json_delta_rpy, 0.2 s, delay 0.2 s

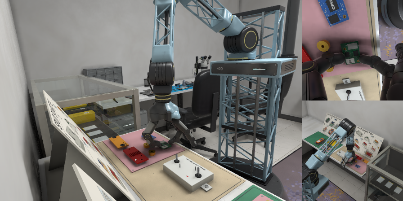R 701 7 11, 1 0 -100, -89 45 -1, 31, tips 0 -29 158, 30 109 169, 0 25 160, -30 109 169. Camera 1173 480 357, -64 -73 -24, -74 67 -6

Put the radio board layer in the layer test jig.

{"arm": {"position": {"x": 0.0, "y": -0.2, "z": 5.7}, "grip": 0.18}}
